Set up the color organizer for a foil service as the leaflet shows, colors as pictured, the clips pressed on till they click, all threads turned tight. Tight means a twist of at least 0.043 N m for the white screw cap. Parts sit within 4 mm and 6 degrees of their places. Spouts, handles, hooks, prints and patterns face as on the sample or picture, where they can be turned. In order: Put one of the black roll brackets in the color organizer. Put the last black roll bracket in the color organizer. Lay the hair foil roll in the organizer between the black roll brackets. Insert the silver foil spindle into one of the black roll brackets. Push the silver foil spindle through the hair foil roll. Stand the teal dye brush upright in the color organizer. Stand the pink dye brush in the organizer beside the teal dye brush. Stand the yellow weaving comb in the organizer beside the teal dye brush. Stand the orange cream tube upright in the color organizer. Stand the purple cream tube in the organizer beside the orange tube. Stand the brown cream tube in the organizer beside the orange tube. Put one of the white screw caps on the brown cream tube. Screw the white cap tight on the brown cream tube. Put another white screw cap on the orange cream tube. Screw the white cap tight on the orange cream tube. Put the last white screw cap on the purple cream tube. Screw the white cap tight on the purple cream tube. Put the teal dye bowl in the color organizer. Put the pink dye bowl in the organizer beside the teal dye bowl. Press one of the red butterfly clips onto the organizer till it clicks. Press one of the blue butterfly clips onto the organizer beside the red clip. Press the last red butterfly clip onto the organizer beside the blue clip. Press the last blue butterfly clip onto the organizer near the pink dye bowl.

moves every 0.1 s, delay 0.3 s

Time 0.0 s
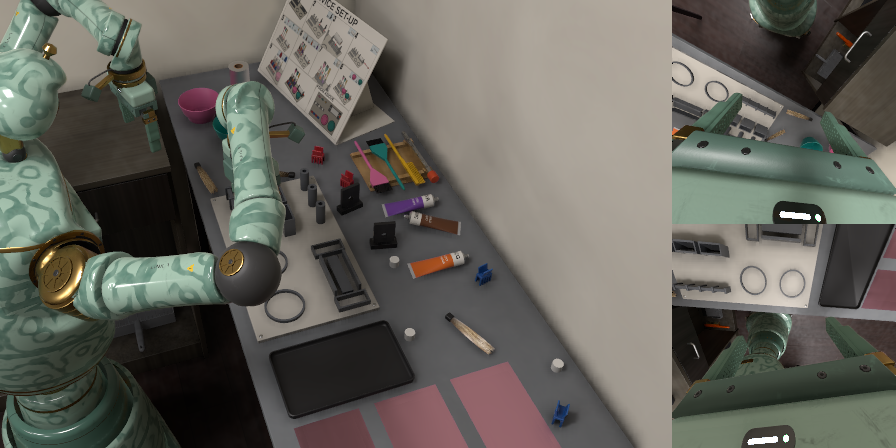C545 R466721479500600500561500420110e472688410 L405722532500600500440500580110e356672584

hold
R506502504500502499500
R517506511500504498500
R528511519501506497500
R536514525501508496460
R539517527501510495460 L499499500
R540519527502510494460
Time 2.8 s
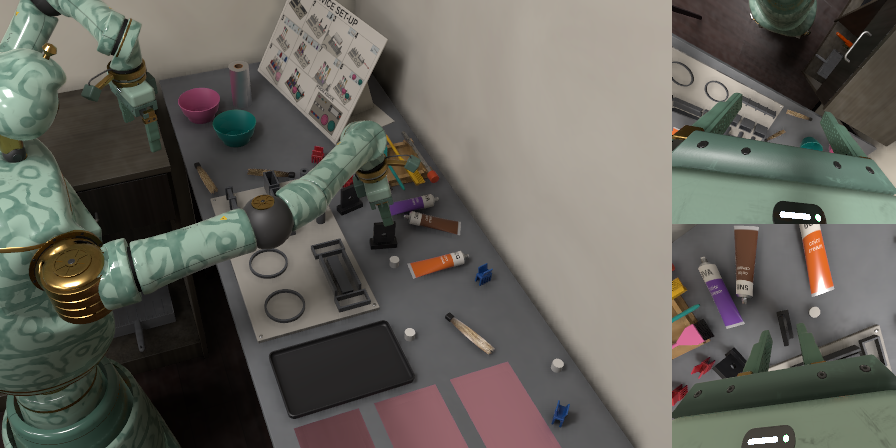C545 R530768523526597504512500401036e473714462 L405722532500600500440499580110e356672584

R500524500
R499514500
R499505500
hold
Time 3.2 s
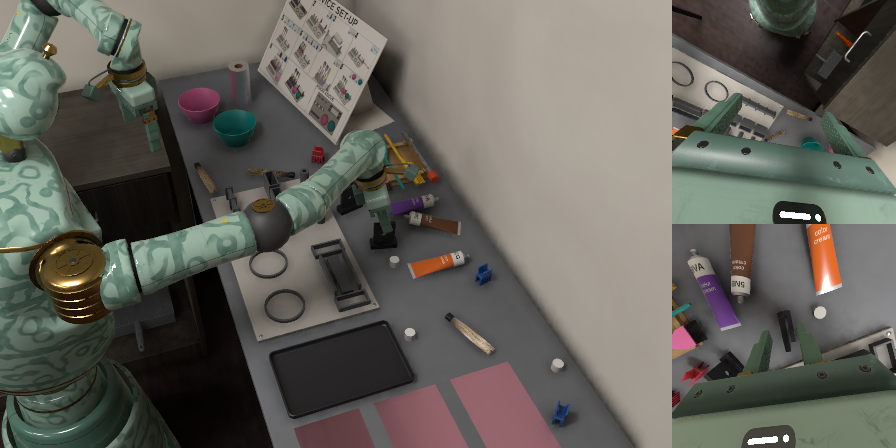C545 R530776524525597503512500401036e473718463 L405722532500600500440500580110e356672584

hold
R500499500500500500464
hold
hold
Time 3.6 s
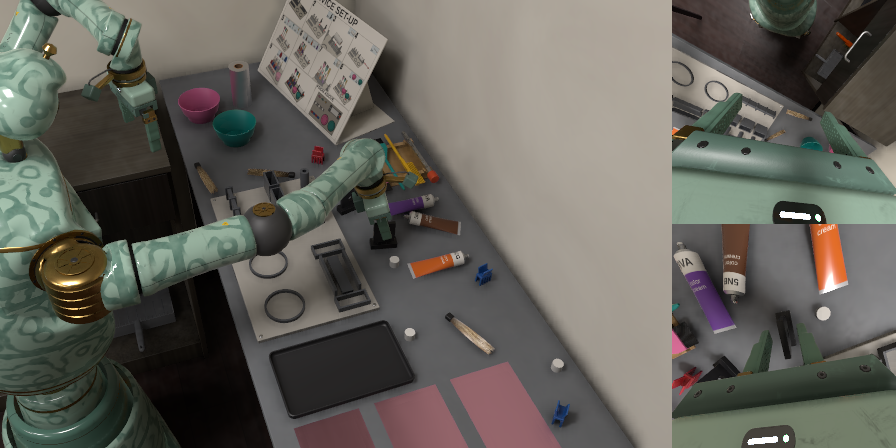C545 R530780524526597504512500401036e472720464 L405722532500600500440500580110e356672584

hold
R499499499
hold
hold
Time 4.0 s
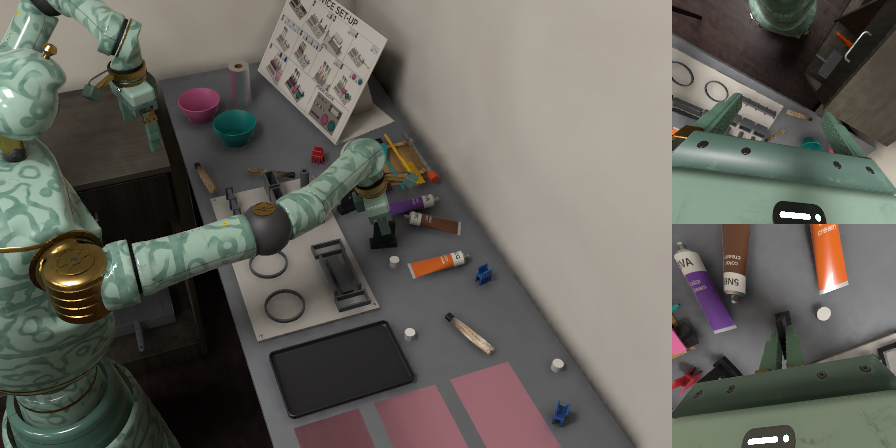C545 R530780524526597504512500401007e472720464 L405722532500600500440499580110e356672584

hold
hold
hold
R499498500
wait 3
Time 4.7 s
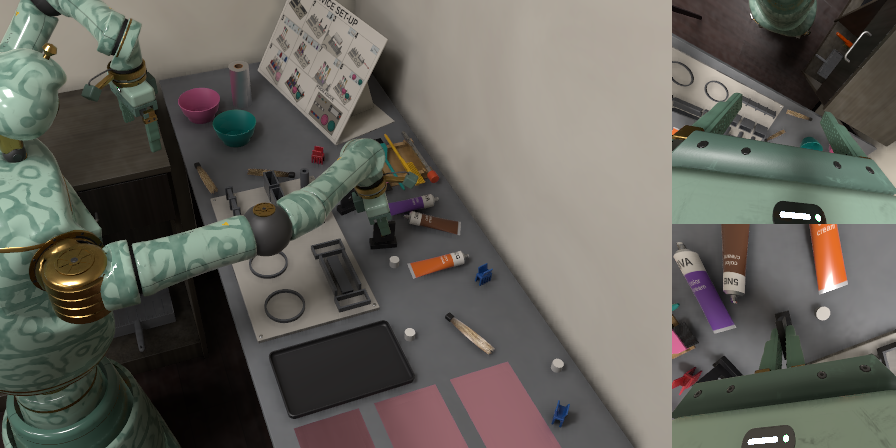C545 R530779524526597504512500401008e472720463 L405722532500600500440499580110e356672584

R499491499
R496482499
R486474497500498500500e508488479
R474473494500495500500e512486467
R463478490500492500500
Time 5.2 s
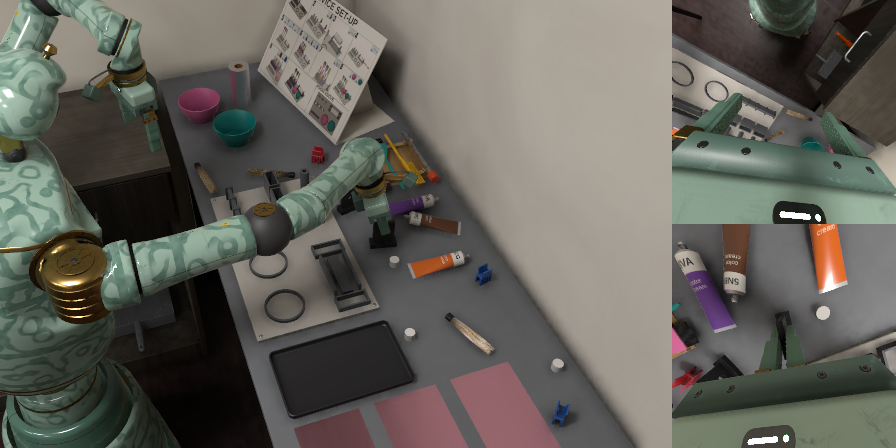C545 R529778524526597504512500401008e473719463 L405722532500600500440499580110e356672584

R454485488500491501500
R449493488500490501500
R449500488500490501500
R460511490500492501500
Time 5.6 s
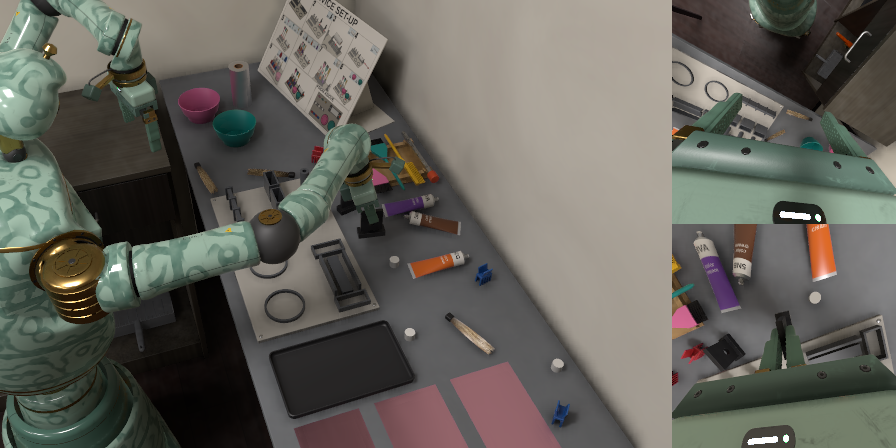C545 R520768522527596505519500402008e477714452 L405722532500600500440500580110e356672584

R474518494499495502500
R487515497
R495505499500499500500
hold
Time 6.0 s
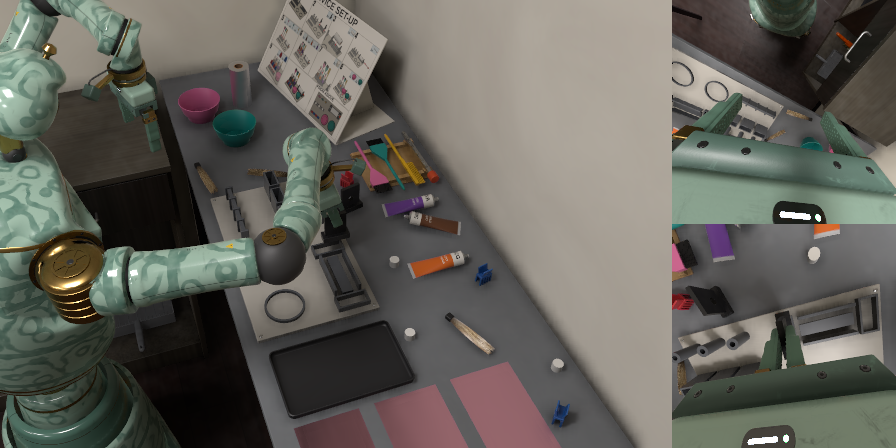C545 R502768517526596509531501405008e480712439 L405722532500600500440500580110e356672584

hold
R500503500499500501500
R501507500
R500509500
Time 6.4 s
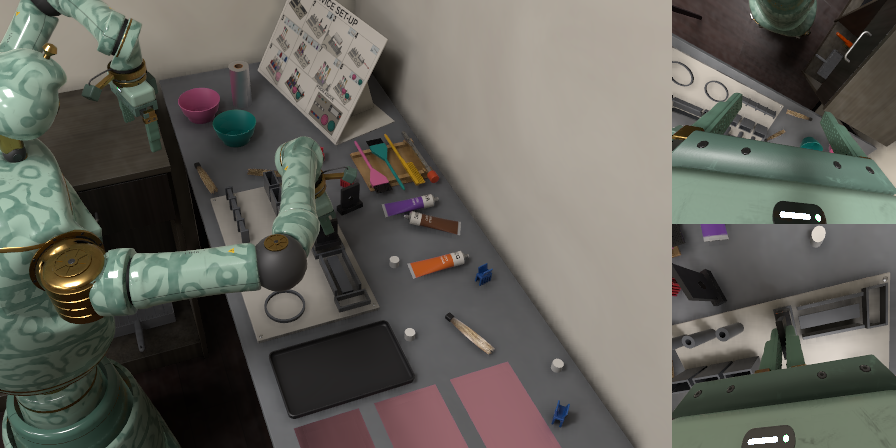C545 R498771516525596509533501406008e480714438 L405722532500600500440500580110e356672584

R500508500
R500509500
R500513500
R500518500
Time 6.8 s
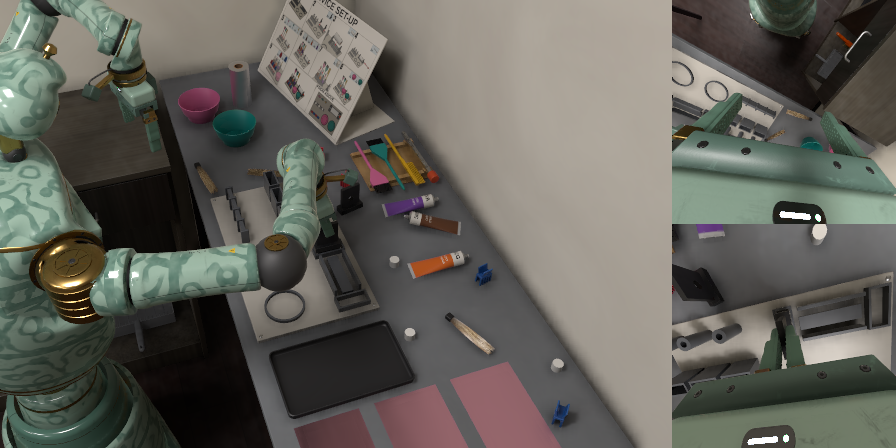C545 R499774517524597508533500406008e480715439 L405722532500600500440499580110e356672584

R499521499
L501500500
hold
R496513498
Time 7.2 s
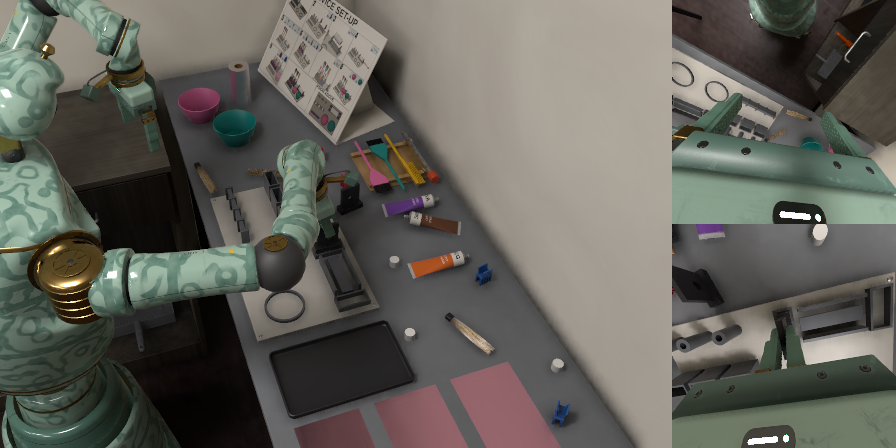C545 R499774517525597509533500406008e480715439 L405722532500600500440500580110e357672584

R496509498
R496508498
hold
hold
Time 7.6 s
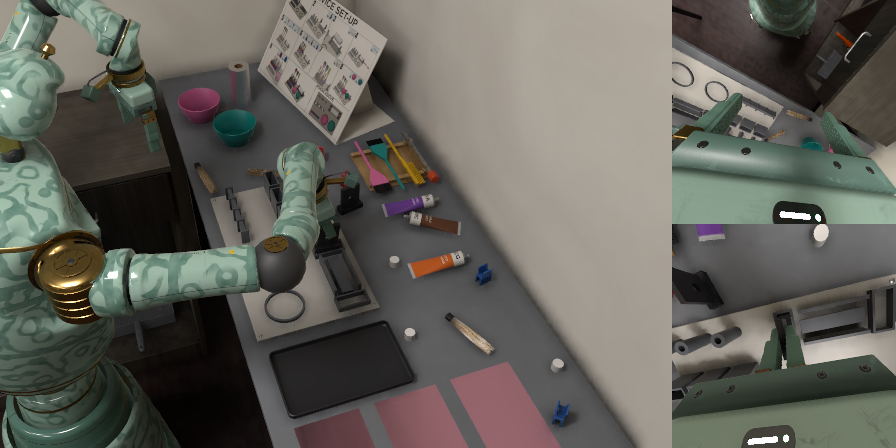C545 R500775517526596509533500406008e480716439 L405722532500600500440500580110e357672584

R498503499499500501500
R500499500499500500500
R501498501500500500500
R503498501
R502499501501500497500
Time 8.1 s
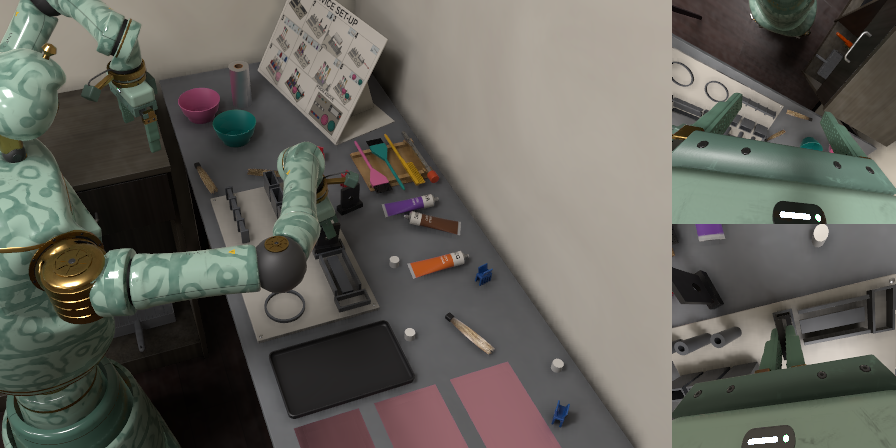C545 R500775517525596509533500406008e480716439 L405722532500600500440499580110e356672584

R501501501502500494500
R500503500503500492500
R499505500503500493500
R499507499502500494500
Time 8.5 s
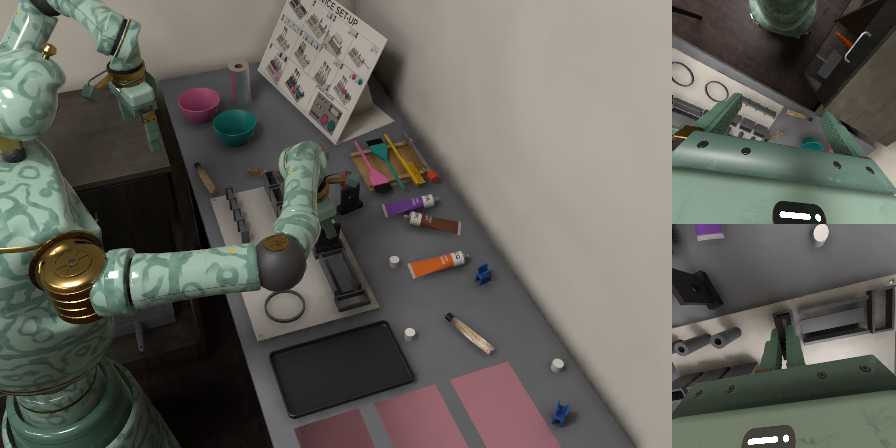C545 R500775517525596509533500406008e480716440 L405722532500600500440499580110e356672584

R499509499501500496500
hold
R499509499500500499500
hold
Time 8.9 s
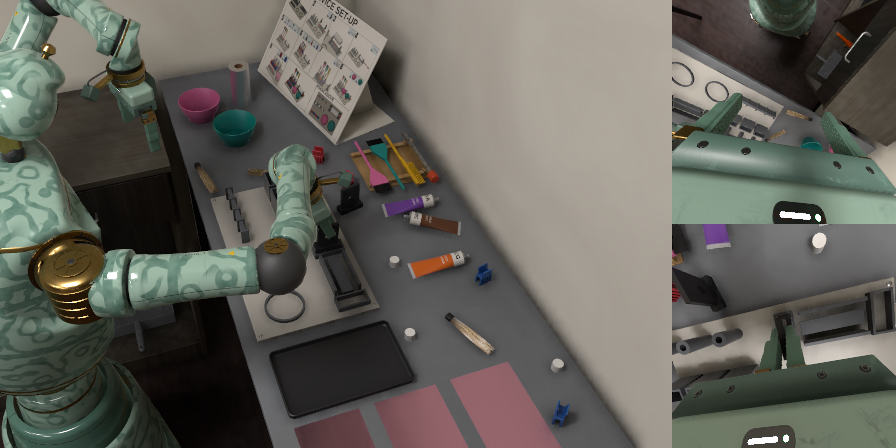C545 R500774517534593512533500406008e480716438 L405722532500600500440499580110e357672584

hold
R500502500500500499500
R500496500
R500495500501500498500
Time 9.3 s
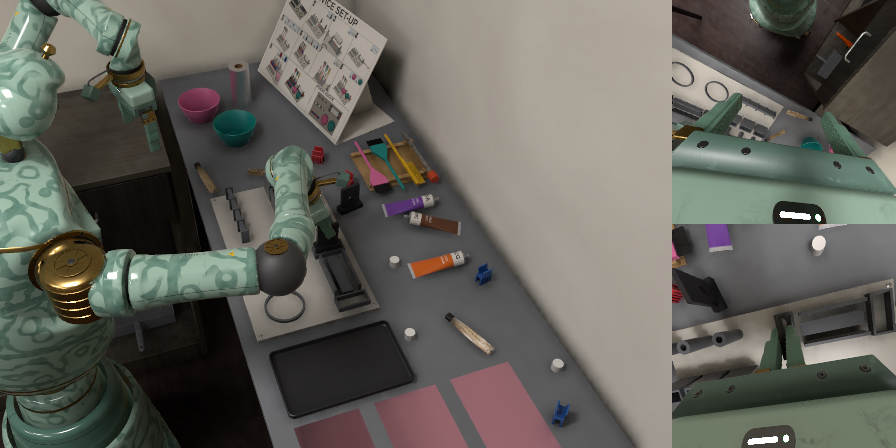C545 R500774517536593513533500406008e480716437 L405722532500600500440500580110e357672584

R500495500
R500498500501500498500
R500499500
hold
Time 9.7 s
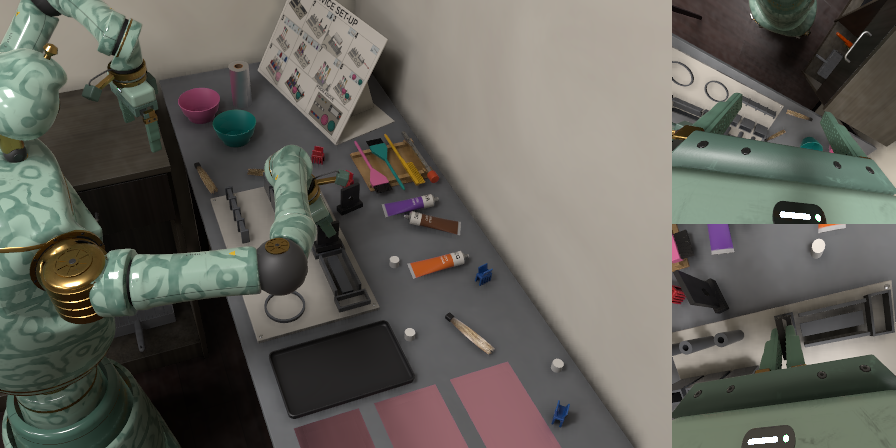C545 R500773517537592513533500406008e480715437 L405722532500600500440499580110e356672584

hold
R500500499
hold
R500502499
R499503499
R499505499
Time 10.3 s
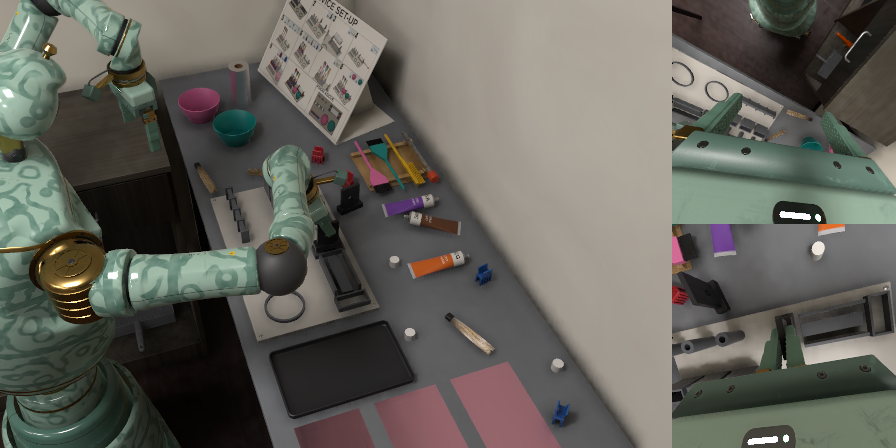C545 R500773517538591514533500406008e480715437 L405722532500600500440499580110e356672584

R499505499
R500506499
R500509499
hold
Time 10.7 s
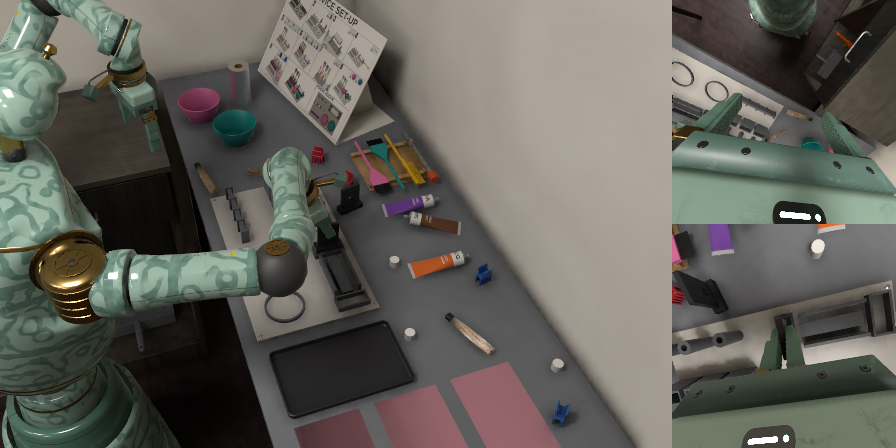C545 R500774517538591514533500405008e480715437 L405722532500600500440499580110e356672584

R499504499
hold
hold
R499507499
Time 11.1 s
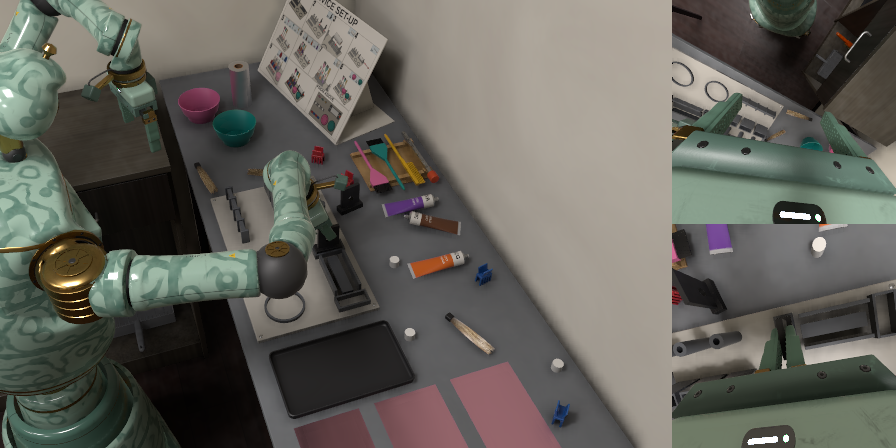C545 R500776517539591514533501406008e480716437 L405722532500600500440499580110e356672584

R499511499
R499512499
R499512499e500510500
hold
hold
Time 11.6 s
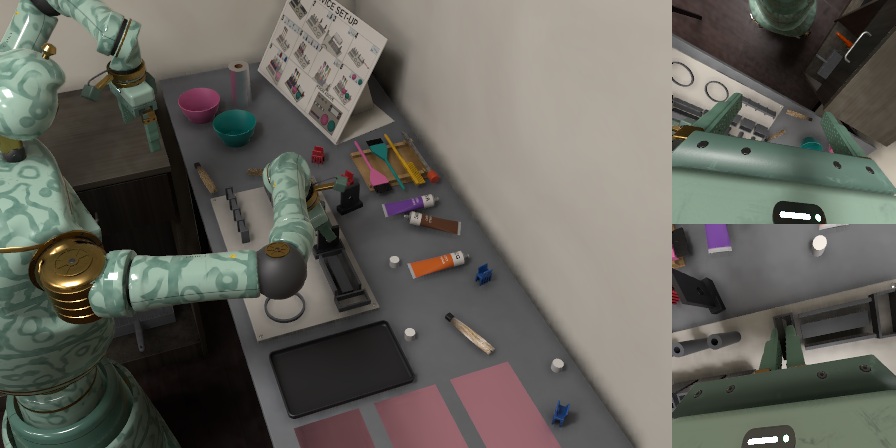C545 R500777517539591514533501406008e480717437 L405722532500600500440500580110e357672584

R500507499
R500504499
R500503499
hold
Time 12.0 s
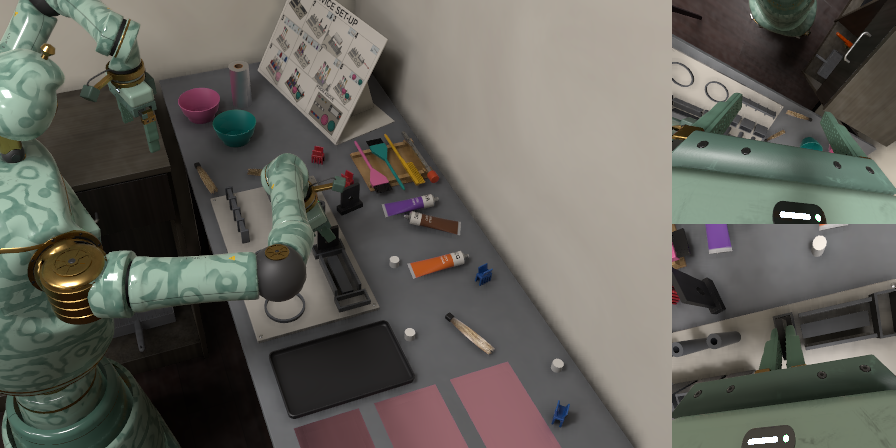C545 R500777517540590514533500405008e480718437 L405722532500600500440500580110e357672584

hold
R500503499499500502518
hold
hold
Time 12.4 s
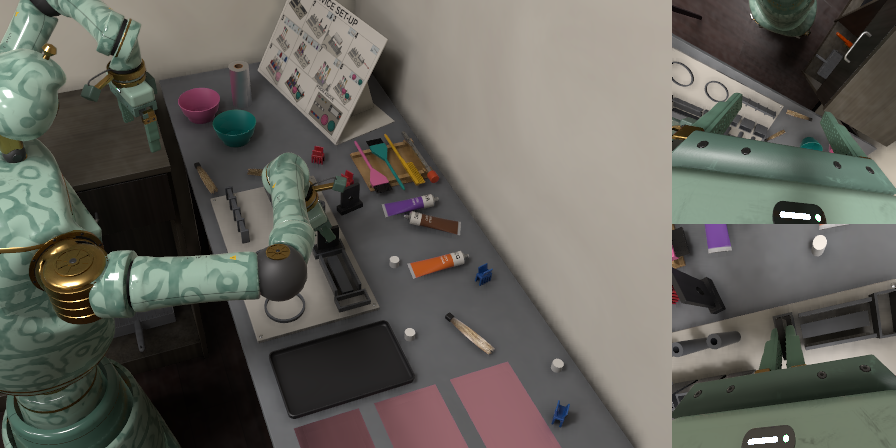C545 R500777517540591514533500406008e480718437 L405722532500600500440500580110e356672584

hold
hold
R499499500
hold
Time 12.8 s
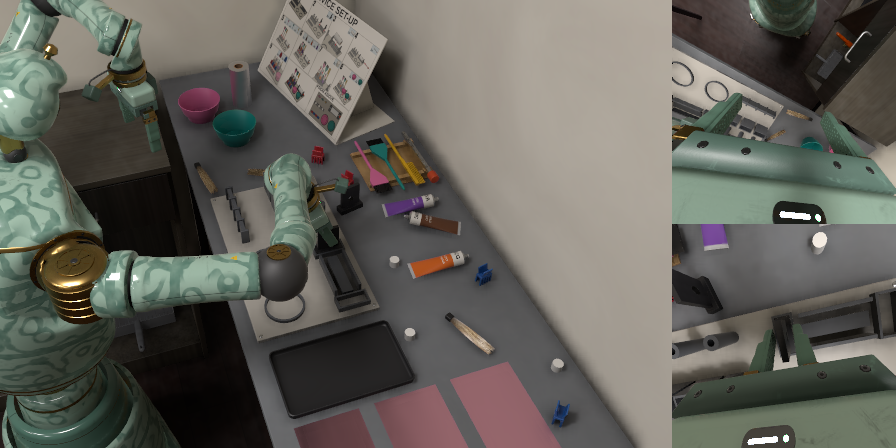C545 R500778517538592513533500405026e480718437 L405722532500600500440499580110e356672584

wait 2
R499493500
R500486500
R500477500
R500473502
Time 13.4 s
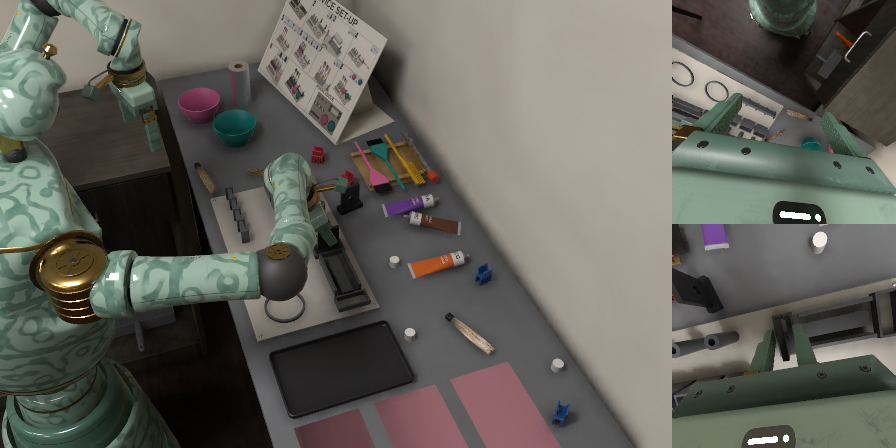C545 R500778517538592513533500406026e480718437 L405722532500600500440499580110e356672584

R505473514501497499500
R509478529501495498510
R514487543502493497500
R516494551502492496500
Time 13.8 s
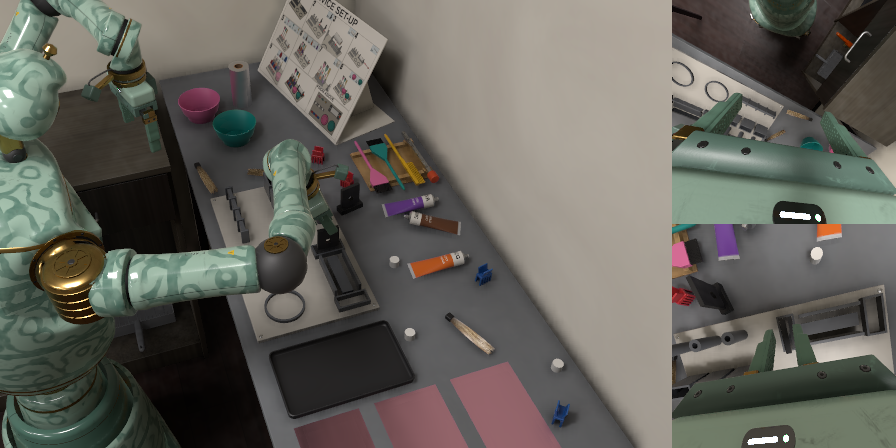C545 R500768518538592514533500406026e480714437 L405722532500600500440499580110e356672584

R518501555502491495500
R517505555502490495500
R515509547502492496500
R511509536502494496500
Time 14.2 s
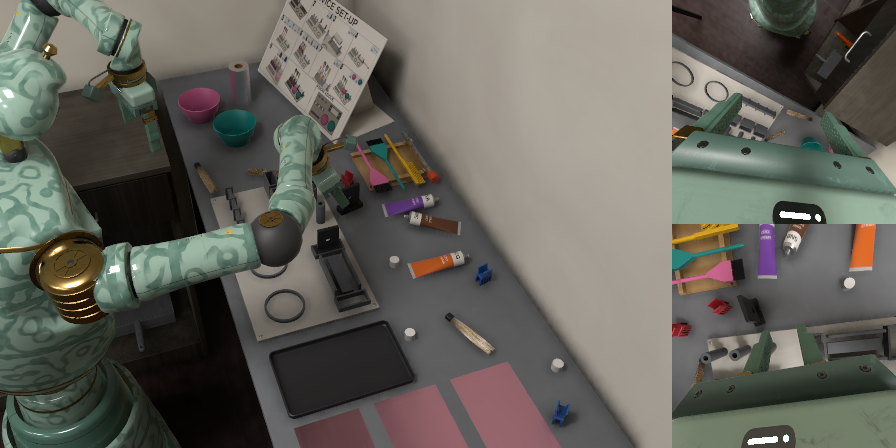C545 R506764536540590519543501410036e478712450 L405722532500600501440499580110e356672584

R506507520502496497500
hold
hold
hold
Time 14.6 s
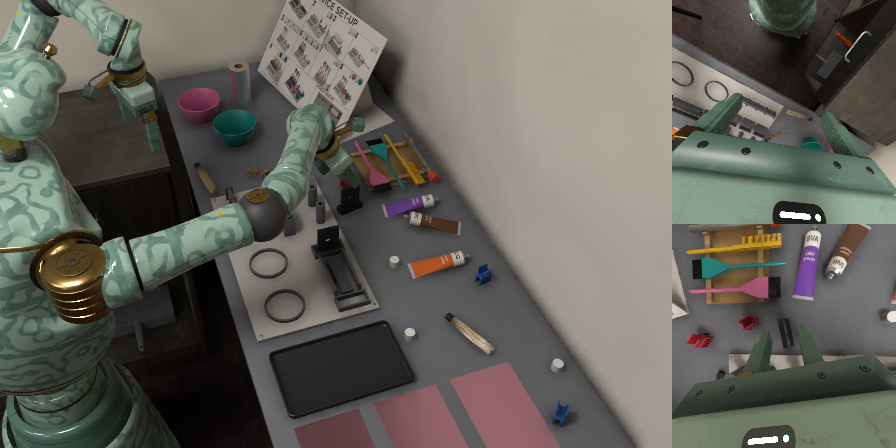C545 R511767553541587525552500415036e470716468 L405722532500600500440499580110e356672584

R500500500
hold
R500506500
R500516500
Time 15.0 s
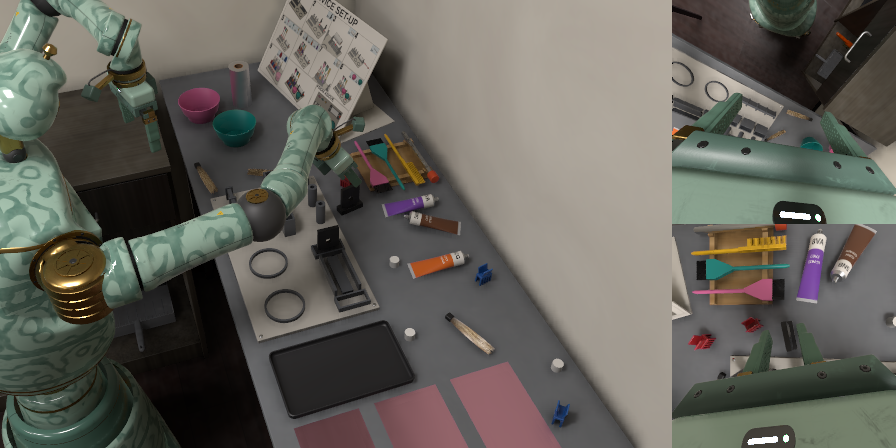C545 R512768554542587526553501415036e470717469 L405722532500600500440499580110e356672584

R500524500
R500526500
R500520500500499500500
R499510500
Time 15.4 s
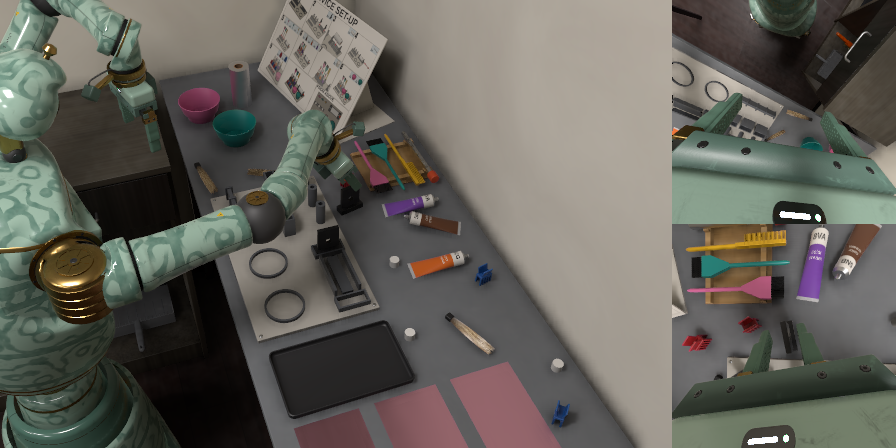C545 R512772554542587526553500415036e469719469 L405722532500600500440499580110e356672584

R499501500
hold
R500499499500500500465
hold
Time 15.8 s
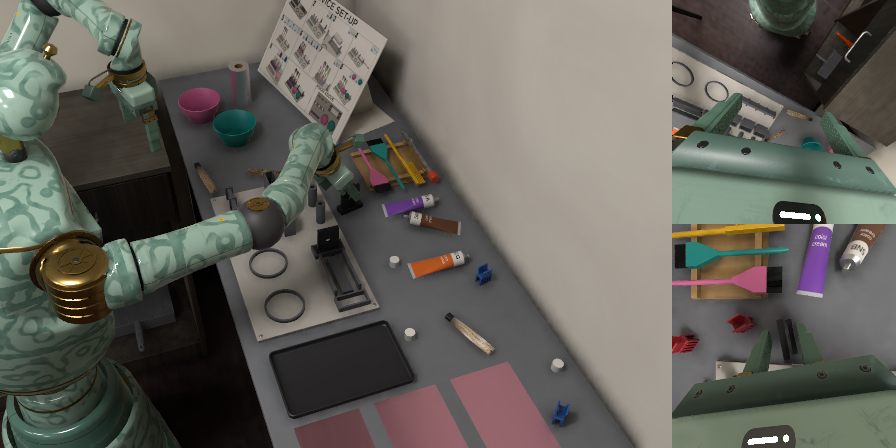C545 R512779554542587527553500415036e469723470 L405722532500600500440499580110e356672584

hold
hold
hold
hold
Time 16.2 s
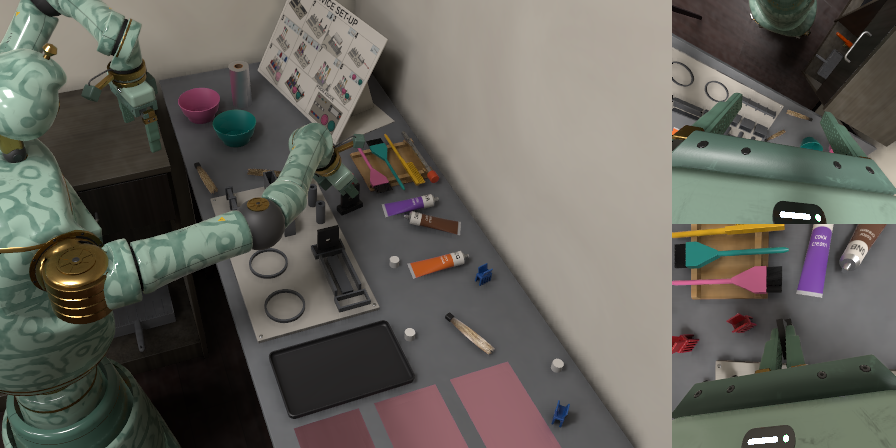C545 R512779554542587527553500415007e469723470 L405722532500600500440499580110e356672584

R499490500
R499479499
R500465492500501500500e506484490
R500458484500502500500
R500456472500503500500
R500462462500503500500
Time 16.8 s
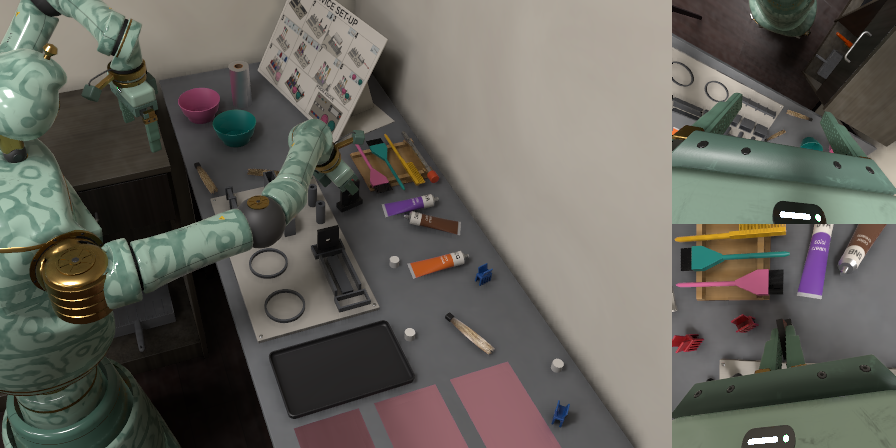C545 R512775554542587527553500415008e469721469 L405722532500600500440499580110e356672584

R501473453500504500500
R500483446500505501500
R500492442499505501500
R500498440499505501500
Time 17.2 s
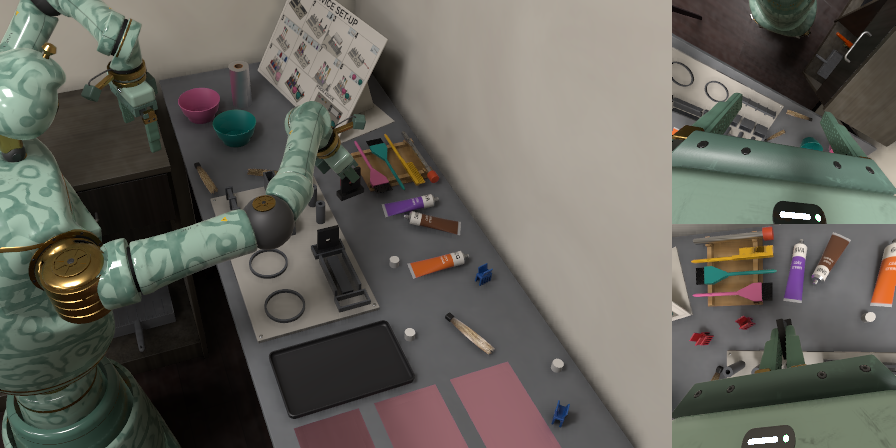C545 R512758544543586526551501414008e475711458 L405722532500600500440500580110e357672584

R500504441499505501500
R500509442499505500500
R500515444499505500500
R500520444500505501500
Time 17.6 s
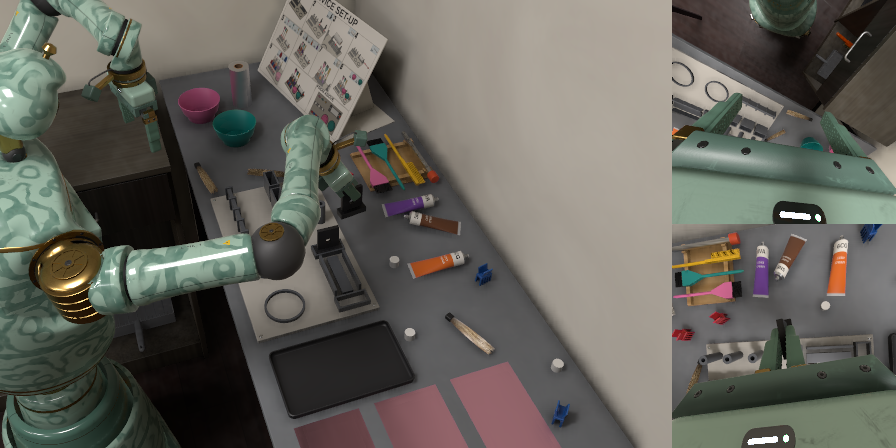C545 R513754521545586523545501411008e479707436 L405722532500600500440500580110e356672584

R500522445500505501500
R500524447500505500500
R500526460499504500500
R499526475
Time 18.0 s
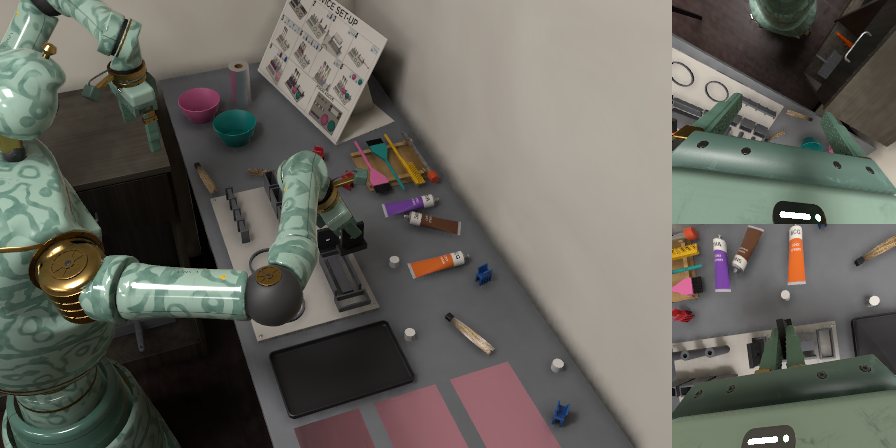C545 R513759498546586520539500408008e479710415 L405722532500600500440500580110e356672584

R499517489500501500500
R499506496
hold
hold
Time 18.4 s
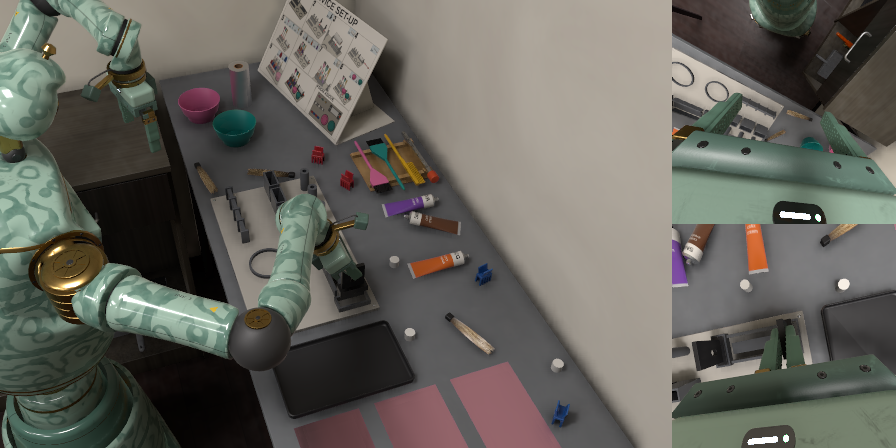C545 R513769481547587517534500406008e475715401 L405722532500600500440500580110e356672584

R500501500499500500500
R500503500
R500504500
R500506500
